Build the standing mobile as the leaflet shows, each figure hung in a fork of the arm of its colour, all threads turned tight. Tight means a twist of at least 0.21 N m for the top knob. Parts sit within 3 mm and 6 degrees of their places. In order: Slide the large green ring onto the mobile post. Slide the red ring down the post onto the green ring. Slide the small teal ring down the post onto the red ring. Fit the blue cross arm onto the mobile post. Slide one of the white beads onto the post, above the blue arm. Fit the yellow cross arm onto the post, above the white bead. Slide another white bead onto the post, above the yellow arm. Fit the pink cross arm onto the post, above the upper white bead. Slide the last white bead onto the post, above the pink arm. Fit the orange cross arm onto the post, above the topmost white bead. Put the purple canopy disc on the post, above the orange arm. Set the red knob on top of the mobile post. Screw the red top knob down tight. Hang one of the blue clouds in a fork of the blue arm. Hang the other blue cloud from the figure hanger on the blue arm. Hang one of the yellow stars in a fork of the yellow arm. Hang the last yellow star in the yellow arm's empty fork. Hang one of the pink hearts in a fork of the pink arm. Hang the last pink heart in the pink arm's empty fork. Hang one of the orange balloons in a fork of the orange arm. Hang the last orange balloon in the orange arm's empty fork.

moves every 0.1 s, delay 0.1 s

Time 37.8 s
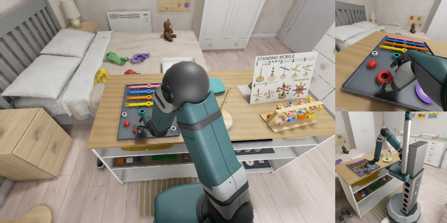C550 R461679369443582504505499600040t515509625i515585626m506544575e511555311 E495550

R493512500500499500500
R496507500
hold
hold
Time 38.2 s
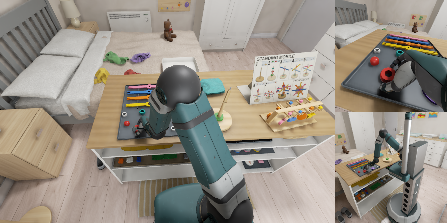C550 R459683369443582503504499600040t515509625i515585626m506544575e507559314 E495550

Rt500504500i500497500
hold
Ri500496500
Rt500503500i500496500
Rt500503500i500496500
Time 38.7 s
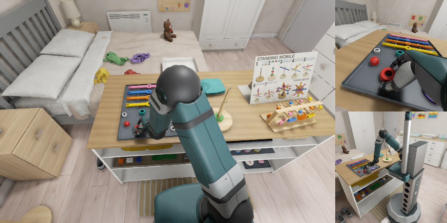C550 R459683369443582503504499600035t515513625i515582626m506544575e507559314 E495550

Rt500503500i500495500
Rt500503500i500495500
Rt500504500i500494500
Rt500501500i500498500
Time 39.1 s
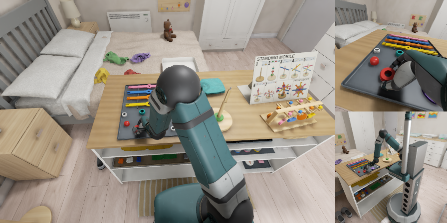C550 R459683369443582503504499600030t515515625i515577626m506544575e507559314 E495550

Rt500505499i500495499m500500498
Rt500508499i501492499m500500497
Rm500500497
Rt500509499i501491499m500500497
Rm500500497
Rt501509499m500500497
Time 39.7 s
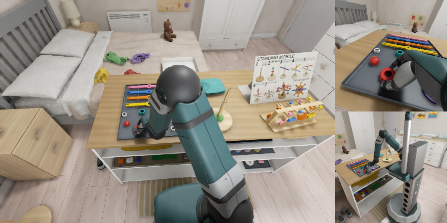C550 R459683369443582503504499600028t515516624i515575626m506544570e507559314 E495550

R500498500m500500497
R501488500
R505476501500501500500m500500497
R518466503500504500500
R532463505500506500500m500500497
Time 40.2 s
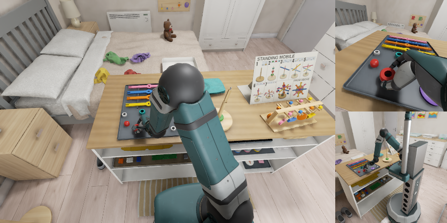C550 R460679369443582503505499600028t515516624i515575626m506544567e510556311 E495550

R542463507500509500500
R546464508500510500500m500501498
R548464509500510500500
R548465508500511500500
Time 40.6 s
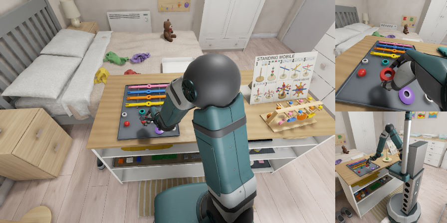C550 R475664372443582510516499599028t515516624i515575626m506544564e522545301 E495550

R549466508500511500500
R550467508500512499500
R552468509500512499500
R552469508500512500500
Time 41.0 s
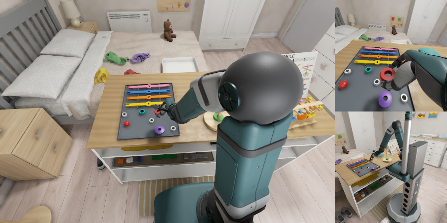C550 R494650375445582519531499595029t515516624i515575626m506545563e534538288 E495550

R553469508500513500500
R554470507500513500500
R554471507500513499500
R555471507500513499500
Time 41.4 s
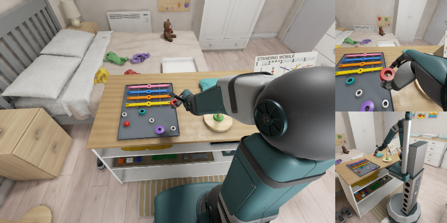C550 R514637378449582528547499588029t515516624i515575626m506545563e540535275 E495550

R555471508500513499500
R555472507500514500500
R555473507500513500500
R556474507500513499500
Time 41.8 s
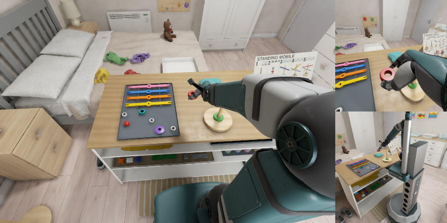C550 R535626381455582536562499578029t515516624i515575626m506545563e542534265 E495550

R558476507500513499500
R559479506500514500500
R559484505500513500500
R557490504500512499500
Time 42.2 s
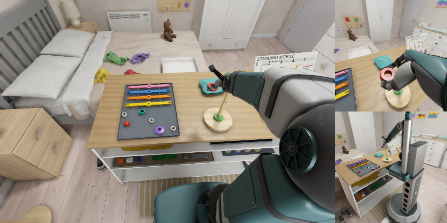C550 R557616384463582544576499565029t515516624i515575626m506545563e541534263 E495550

R546498503500510499500
R533504502500507500500
R518505501
R508502500
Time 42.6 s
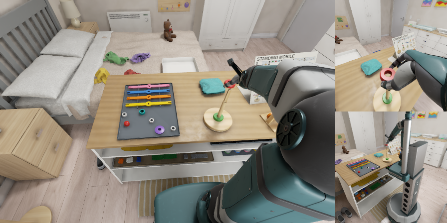C550 R575614385469582548584500555029t515516624i515575626m506545563e542534267 E495550

hold
hold
hold
R501500500
R501500500
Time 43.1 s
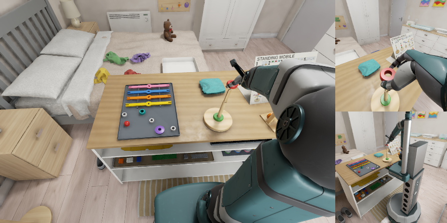C550 R577615385470582549584499554029t515516624i515575626m506545563e543534268 E495550

R501500500
R501500500500500500500
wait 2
R500506500
R500513501
R500523501
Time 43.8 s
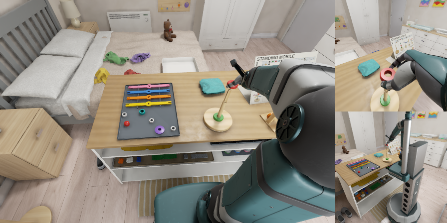C550 R578616385470582549584499554029t515516624i515575626m506545563e543534268 E495550

R500530500
R499534499
R500534500
R500533500
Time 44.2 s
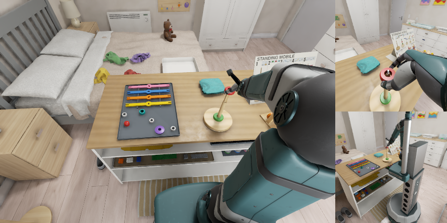C550 R577627385470582549584499554029t515516624i515575626m506545563e545535274 E495550

R500531500
R500524500
R500518500
R500514499
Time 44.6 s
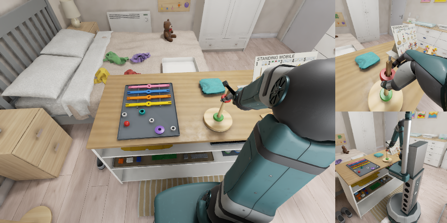C550 R577639386470582549584499554029t515516624i515575626m506545563e548537283 E495550

R500514499
R501521500
R501529500
R500536500
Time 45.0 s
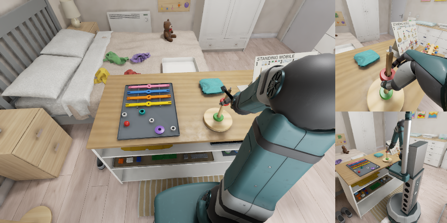C550 R577646386470582549584499554029t515516624i515575626m506545563e550538288 E495550

R500538500
R500538500
R500537500
R500531500
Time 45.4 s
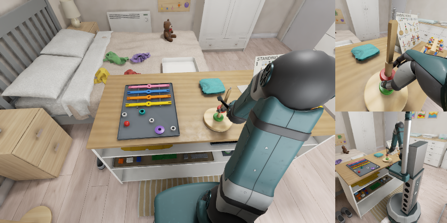C550 R577661386470582549584499554029t515516624i515575626m506545563e555544301 E495550

R500524500
R501516500
R501511499t501507499i501493499m500500499
Rt500502500i500498500m500500499
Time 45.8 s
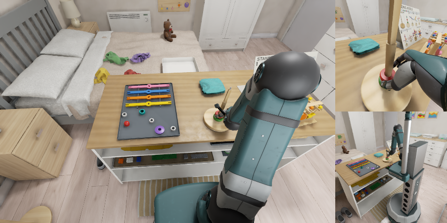C550 R577671386470582549584499554029t515516624i515575626m506545563e558549310 E495550

R500502500t500499500i500501500m500500501
Rt500497500i500503500m500500501
Rt500495500i500505500
Rt500492500i500509500m500499505
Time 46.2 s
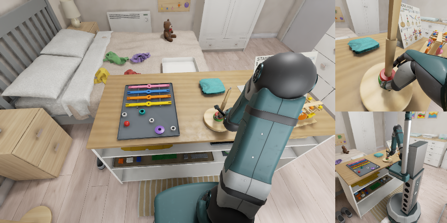C550 R577673386470582549584499554032t515514624i515578626m506545564e559550311 E495550

Rt500496500i500506500m500499507
Rm500499507
Rm500500506
hold
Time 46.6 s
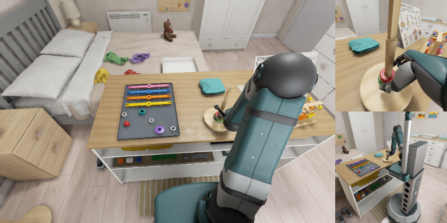C550 R577673386470582549584499554040t515509624i515584626m506543571e559550311 E495550

hold
Rm500500501
hold
hold
R499499500
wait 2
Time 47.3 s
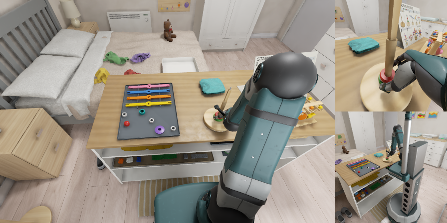C550 R577673386470582549584499554040t516509624i515584626m506543574e559550311 E495550

Ri500499500
R501499498
R505493492500502500500
R509483485500503500500
R510468484500503500500
R508456488500503500500t500504500i500497500
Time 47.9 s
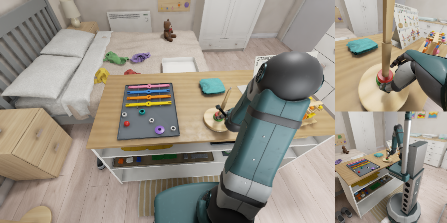C550 R579670382471582549586499552039t516509624i515584626m506543574e558548307 E495550

R504447495
R501444500500500500500i500497500
R500441504t500504500i500497500
R499441505t500499500i500500499
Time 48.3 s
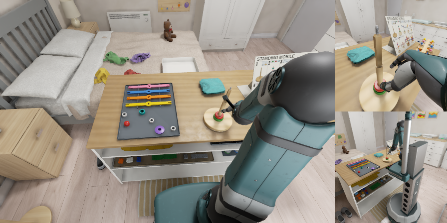C550 R581649380472582550587499550035t516513624i515581626m506543574e551538288 E495550

R497442505500499500500t500504499i500495499
R493444506500498500500t499500500i500501500
R483448509500495500500i500501500
R472457513500493500500t500498500
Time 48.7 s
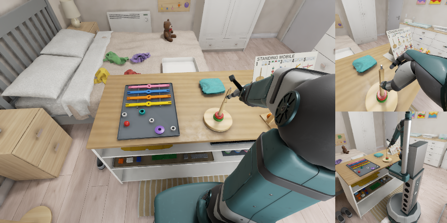C550 R580626382471582550586499551030t515515624i515578625m506543574e544535271 E495550

R459476516500490500500t500499500
R450496518500488500500
R447513518500487500500
R448523517500488500500
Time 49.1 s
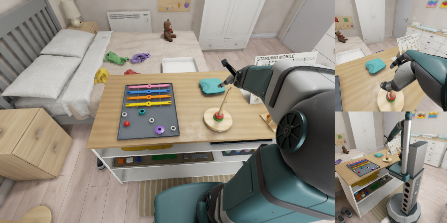C550 R565615387465582546579499562033t515514624i515580625m506543574e542534267 E495550

R449530515500488500500
R450534513500489501500
R450535512500489501500
R450535511500489501500
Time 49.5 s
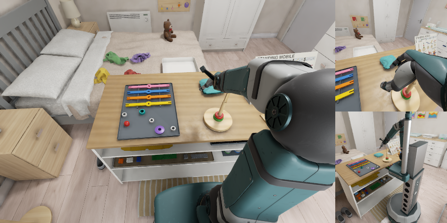C550 R545625393459582539567499574033t515514624i515580625m506543574e543535276 E495550

R450534510501489500500
R450533509501489500500
R449533508500489501500
R449533507500490501500
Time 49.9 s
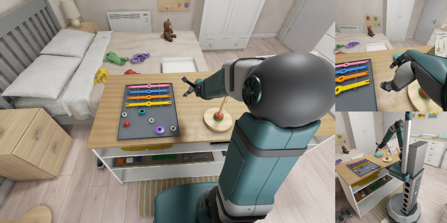C550 R526638397453582533555499583033t515514624i515580625m506543574e540538289 E495550

R449532506500490501500
R448531504500490500500
R448531503500490500500
R448531502501490500500
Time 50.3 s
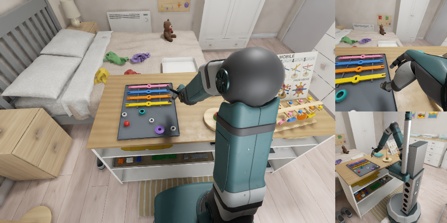C550 R506651400449582525543499590033t515514624i515580625m506543574e534544302 E495550

R448530502501490501500
R448530501500491501500
R449529500500491501500
R452526499500491500500
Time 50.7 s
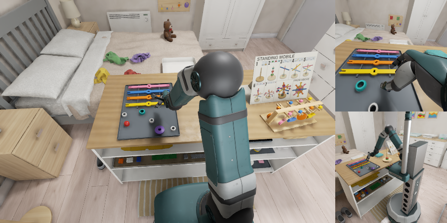C550 R485663400446582518530499595033t515514624i515580625m506543574e525551313 E495550

R462520499500493500500
R473514499500496500500
R486507499500498501500
hold
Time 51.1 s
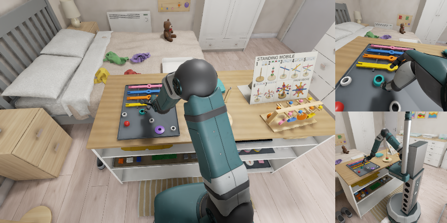C550 R469672400444582512521499598033t515514624i515580625m506543574e517559319 E495550

hold
hold
R496509501500499500500
R491517501
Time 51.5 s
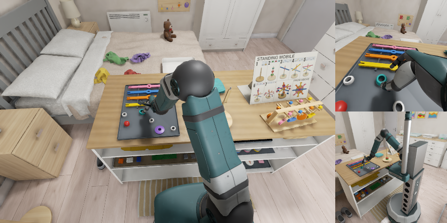C550 R468673400444582512520499598033t515514624i515580625m506543574e516559319 E495550

R489521502500498500500
R490519502
R492516502501499500500
R494512501500499500500
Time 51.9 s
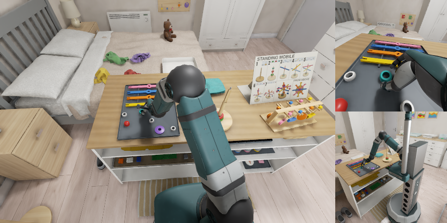C550 R464681401444582511518499598033t515514624i515580625m506543574e512565323 E495550

R496507500
hold
hold
Rt500505500i500495500
hold
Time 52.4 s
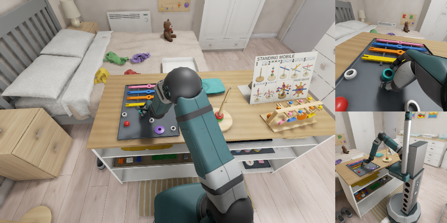C550 R462683401444582510517499598033t515514624i515580625m506543574e511568325 E495550

Rt500505500i500495500
Rt500504500i500495500
Rt500504500
Rt500504500i500496500
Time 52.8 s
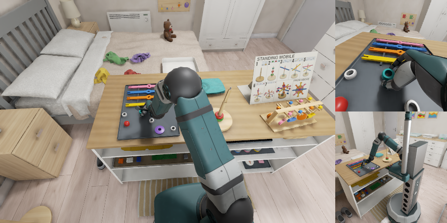C550 R462683401444582510517499598025t515519624i515574625m506543574e511568325 E495550

Rt500504500i500496500
Rt500501500i500499500
Rt500505499i500495499m500500499
Rt501507499i501493499m500500497
hold
Rt500508499i501492499m500500497
Rm500500497
Ri500492498m500500497
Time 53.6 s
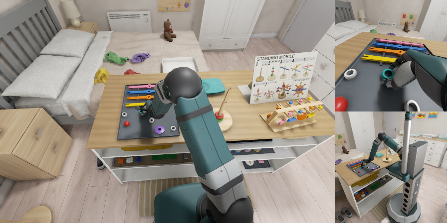C550 R462683401444582510517499598021t515522624i516571625m506544571e511568325 E495550

Rm500500497
R501498500
R502488500m500500497
R505477499
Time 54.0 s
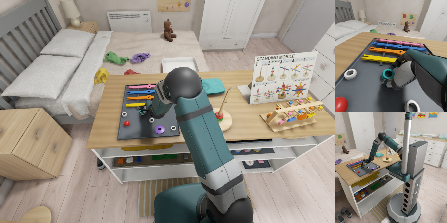C550 R462683401444582510517499598021t515522625i515571625m506544567e511567325 E495550

R516467498501502500500m500500497
R529463497500505500500
R539462495500507500500
R544464494500507500500m500501499
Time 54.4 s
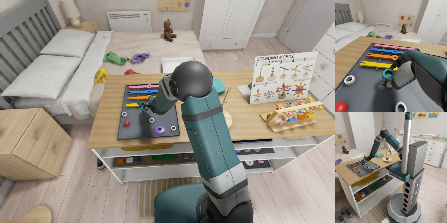C550 R469671400444582513521499598021t515522625i515571625m506544564e516559319 E495550

R546466494500508500500
R548467495500509500500
R549468495500509500500
R550469494500509499500
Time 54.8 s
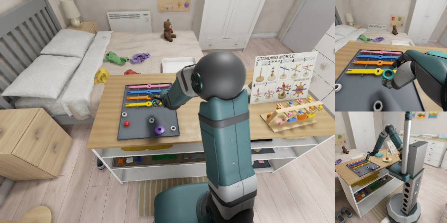C550 R487657398445582519531499595021t515522625i515571625m506545563e527547308 E495550

R550470494499509499500
R551470494499510500500
R551471495500511500500
R552471495500511500500
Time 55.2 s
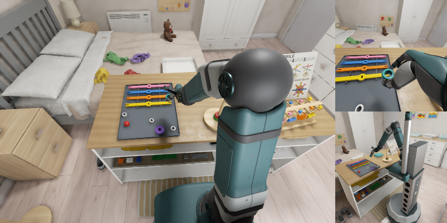C550 R507645395449582526544499590021t515522625i515571625m506545563e536540295 E495550

R552472494500511499500
R553471494500511499500
R553472494500511499500
R553472494500512500500
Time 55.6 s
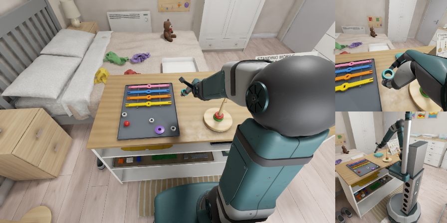C550 R527633393453582534557499582021t515522625i515571625m506545563e541536282 E495550

R554473493499512500500
R554474493499512500500
R555477493500512499500
R556479492500513499500
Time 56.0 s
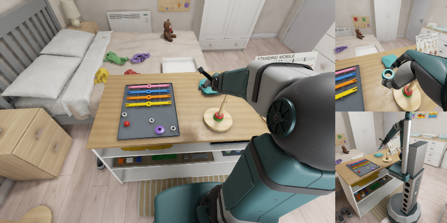C550 R548622391459582540570499572021t515522625i515571625m506545563e542535272 E495550

R556483491500513500500
R553487490500512500500
R544494491500510499500
R532500493500507499500
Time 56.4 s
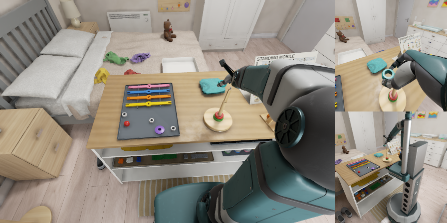C550 R569615387466582547581499559021t515522625i515571625m506545563e542534268 E495550

R518502496
hold
hold
hold
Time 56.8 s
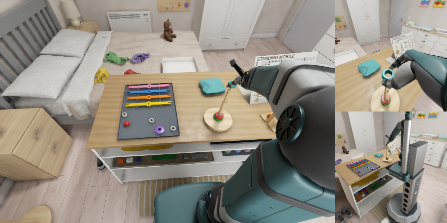C550 R577615385470582549584499554021t515522625i515571625m506545563e543534268 E495550

hold
hold
R500507500
R500514501
R500524501
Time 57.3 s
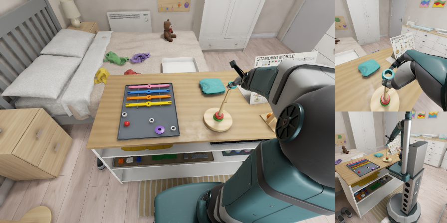C550 R577617385470582549584499554021t515522625i515571625m506545563e543534268 E495550

R500531500
R500535500
R500536500t499509498
R501534500
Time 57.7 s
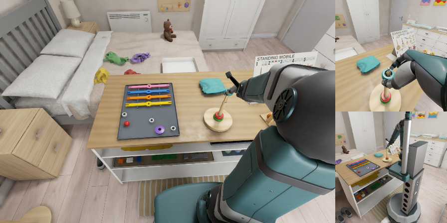C550 R577629386470582549584499554021t515522625i515571625m506545563e545535275 E495550

R500531499
R500523500
R500517500
R501515500
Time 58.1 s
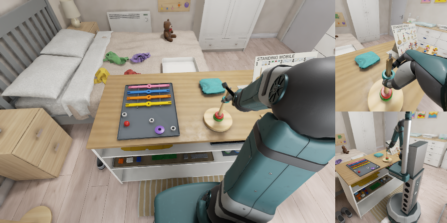C550 R577640386470582549584499554021t514522624i515571625m506545563e548537283 E495550

R501517500
R500525500
R500534500
R501539500
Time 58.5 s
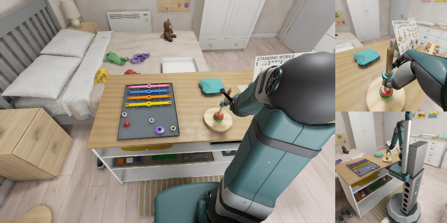C550 R577649386470582549584499554021t514522624i515571625m506545563e551539290 E495550

R501540500
R500533499
R500526499t501508499
R500518500
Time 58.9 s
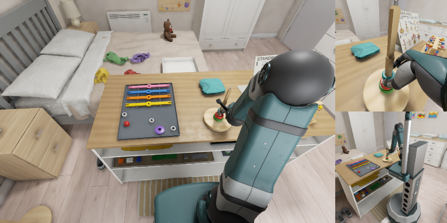C550 R577664386470582549584499554021t514522624i515571625m506545563e556545302 E495550

R501512500t501506499i501494499
Rt500502500i500498500
Rt500499500i500501500
R500500500t500497500i500503500
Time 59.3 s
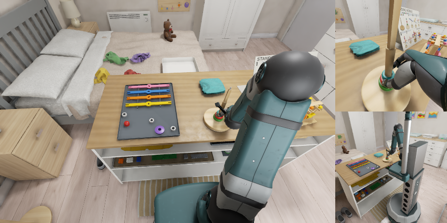C550 R577668386470582549584499554022t514521625i515572625m506545563e557547307 E495550

Rt500495500i500505500
Rt500493500i500507500m500499505
Rt500495500i500504500m500500506
Rt501498500m500500506
